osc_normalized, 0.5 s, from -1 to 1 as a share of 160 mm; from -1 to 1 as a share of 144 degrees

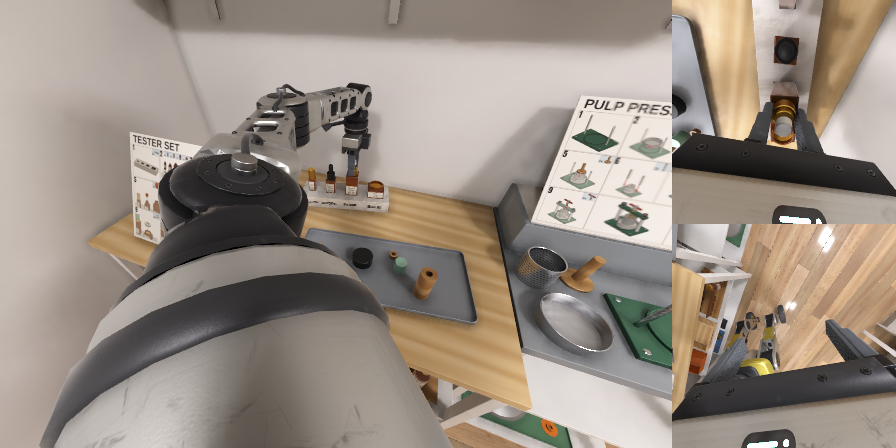R 292 -278 362, 0 0 -100, 0 -100 0, 110. L 373 676 131, -1 -1 -100, 65 76 -1, 31. Base. Head 68 43. Camera 71 77 515, 27 67 -69, 93 -38 0

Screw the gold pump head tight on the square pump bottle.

[0.000, 0.000, 0.000, 0.000, 0.000, 0.000, -1.00, 0.000, 0.000, 0.000, 0.000, 0.000, -0.076, 0.97, 0.000, 0.000, 0.000, 0.000, 0.000]
